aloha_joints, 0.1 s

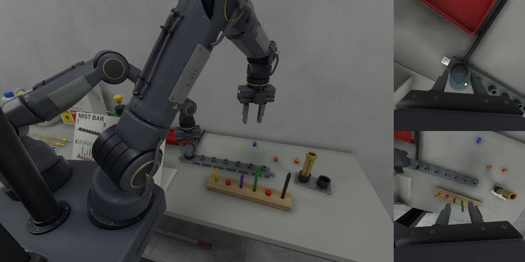R joints 23 21 -1 88 -20 64 -39, 441 -438 280, 0 0 -100, 36 -93 0, 41. L joints -43 83 -11 58 -5 52 70, 485 -174 59, 0 0 -100, 44 -90 0, 53. Torso joints 568. Base. Camera -203 -443 613, 81 27 -52, 30 -95 -3
[-0.753, 1.455, -0.196, 1.012, -0.088, 0.905, 1.226, 0.48, 0.409, 0.361, -0.022, 1.531, -0.342, 1.123, -0.673, 0.37, 0.568, 0.000, 0.000, 0.000]

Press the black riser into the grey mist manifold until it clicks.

[-0.799, 1.466, -0.291, 1.013, 0.039, 0.905, 1.633, 0.48, 0.409, 0.361, -0.022, 1.531, -0.342, 1.123, -0.673, 0.37, 0.568, 0.000, 0.000, 0.000]
